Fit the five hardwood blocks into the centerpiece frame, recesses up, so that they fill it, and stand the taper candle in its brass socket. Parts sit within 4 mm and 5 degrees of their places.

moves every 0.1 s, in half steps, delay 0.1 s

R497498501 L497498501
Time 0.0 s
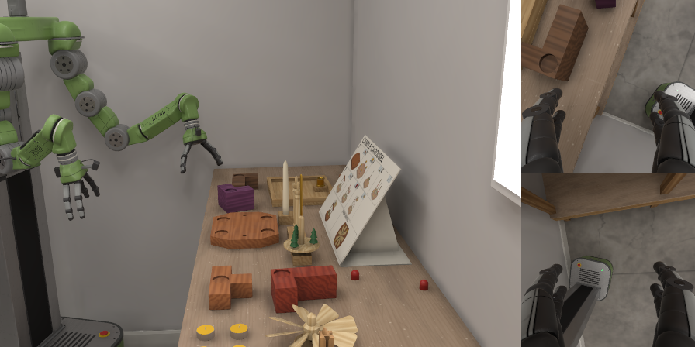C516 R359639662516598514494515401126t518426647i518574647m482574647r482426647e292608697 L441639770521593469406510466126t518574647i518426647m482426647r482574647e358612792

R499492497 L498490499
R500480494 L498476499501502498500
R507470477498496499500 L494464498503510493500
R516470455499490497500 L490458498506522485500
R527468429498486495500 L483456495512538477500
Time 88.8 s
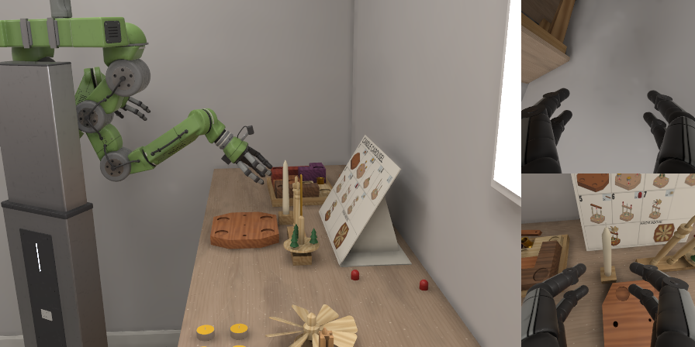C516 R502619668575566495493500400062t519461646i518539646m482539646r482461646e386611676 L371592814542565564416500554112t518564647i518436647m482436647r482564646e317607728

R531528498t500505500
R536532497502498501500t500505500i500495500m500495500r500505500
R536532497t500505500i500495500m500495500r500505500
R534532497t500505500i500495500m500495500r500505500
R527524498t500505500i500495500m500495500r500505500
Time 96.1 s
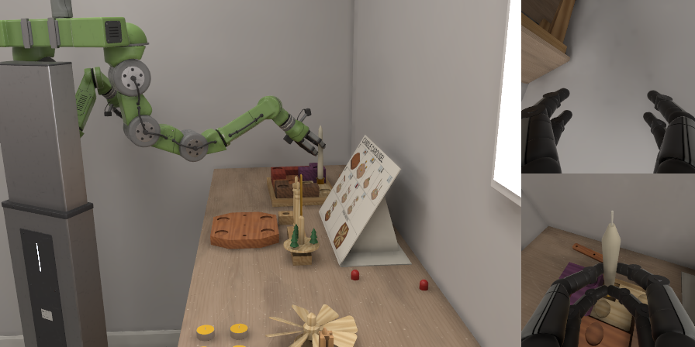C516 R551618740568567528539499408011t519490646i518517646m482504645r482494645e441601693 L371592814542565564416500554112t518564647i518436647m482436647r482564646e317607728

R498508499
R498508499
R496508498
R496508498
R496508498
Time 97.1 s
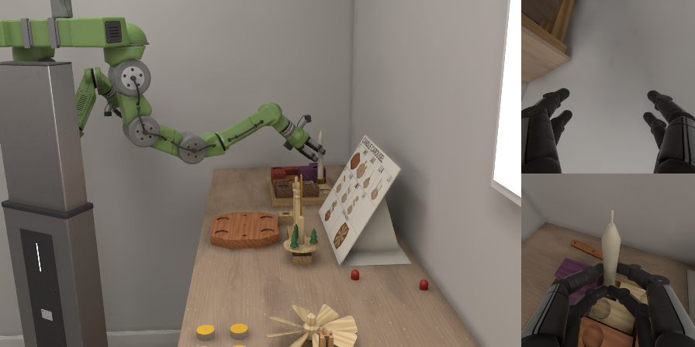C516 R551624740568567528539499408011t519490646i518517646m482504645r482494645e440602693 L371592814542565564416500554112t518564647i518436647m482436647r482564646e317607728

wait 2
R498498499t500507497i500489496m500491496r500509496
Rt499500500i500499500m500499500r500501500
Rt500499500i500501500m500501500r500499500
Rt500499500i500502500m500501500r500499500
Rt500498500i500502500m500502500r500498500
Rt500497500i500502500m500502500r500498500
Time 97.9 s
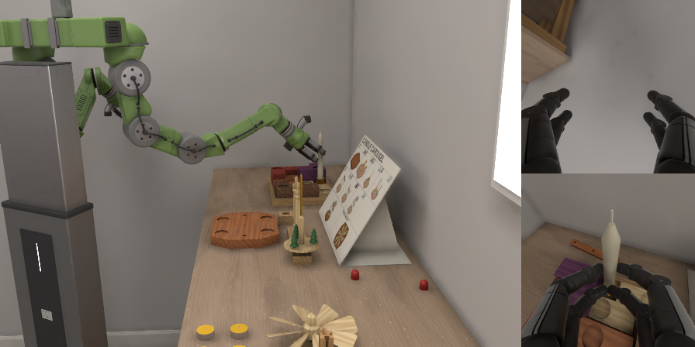C516 R551624740568567528539499408015t518488646i518519646m482506645r482492645e440602693 L371592814542565564416500554112t518564647i518436647m482436647r482564646e317607728

Rt500491500i500508500m500513500r500489500
R496494498t500487500i500514500m500519501r500483501
R487486495t500483500i500518500m500523501r500479501
R478478491t500483500i500518500m500521501r500480501
R468472489i500510500
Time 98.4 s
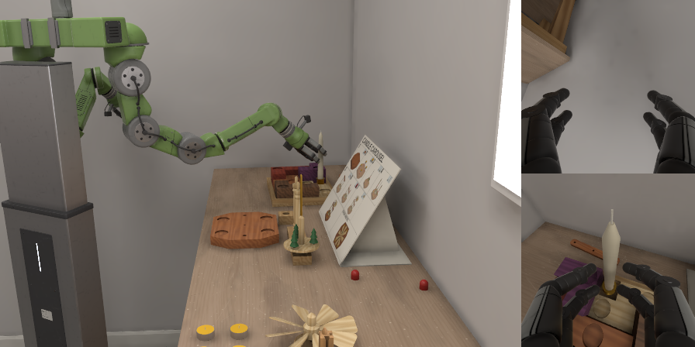C516 R550623740569567528539498408042t518473646i518532646m482524646r482476646e439603692 L371592814541565564416500554112t518564647i518436647m482436647r482564646e317607728

R461466490i500504500r500492500
R449460507500496500500i500499500
R438456531500492500500i500497500
R434462562499486502500m500501500
R435472586499478502500
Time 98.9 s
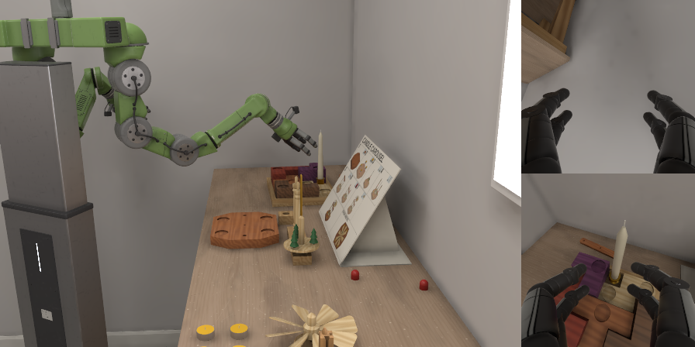C516 R539614741568567530542499409062t518462646i518540646m482537647r482462646e433603691 L371592814541565564416500554112t518564647i518436647m482436647r482564646e317607728

R437478595499474502500
R441478592500474500500
R448480580500480500500
R456484564502486501500
R469488544502490501500
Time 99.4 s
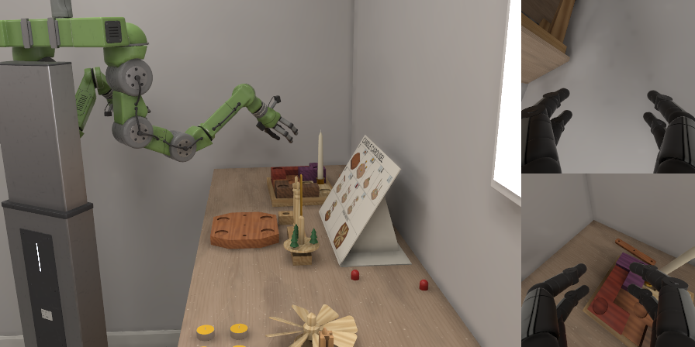C516 R522608767560568543560498420061t518462646i518539646m482538647r482462646e430601699 L371592814541565564416500554112t518564647i518436647m482436647r482564646e317607728

R479492526
R488496513
R497498503501498498500
hold
R499498497
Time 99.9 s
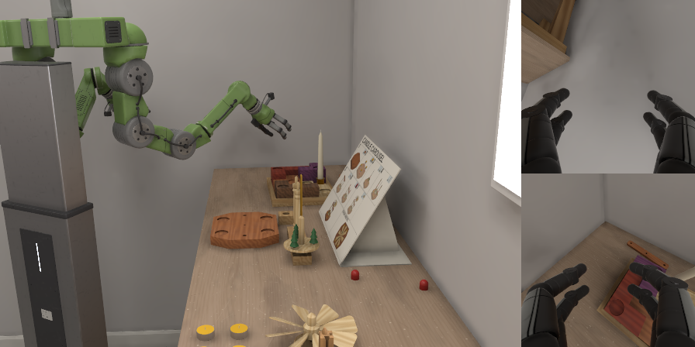C516 R518607773558567546563498422061t518462646i518539646m482538647r482462646e430601700 L371592814542565564416500554112t518564647i518436647m482436647r482564646e317607728

hold
hold
hold
hold
hold
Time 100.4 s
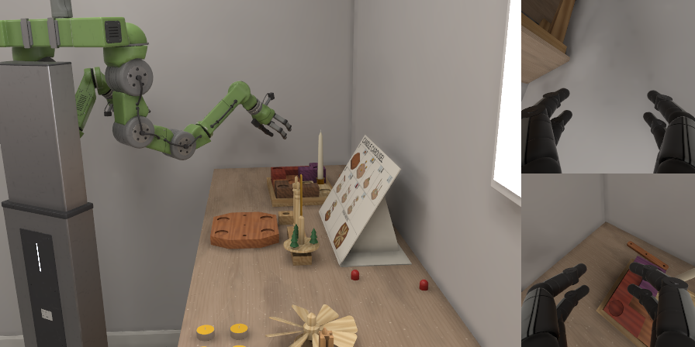C516 R518607773558567546563498422061t518462646i518539646m482538647r482462646e430601700 L371592814542565564416500554112t518564647i518436647m482436647r482564646e317607728

hold
hold
hold
hold
hold
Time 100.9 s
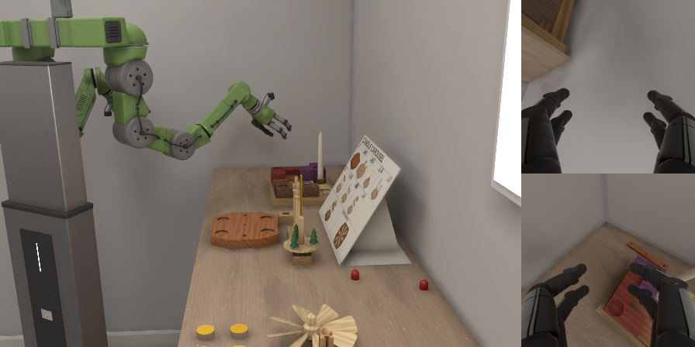C516 R518607773558567546563498422061t518462646i518539646m482538647r482462646e430601700 L371592814542565564416500554112t518564647i518436647m482436647r482564646e317607728

done
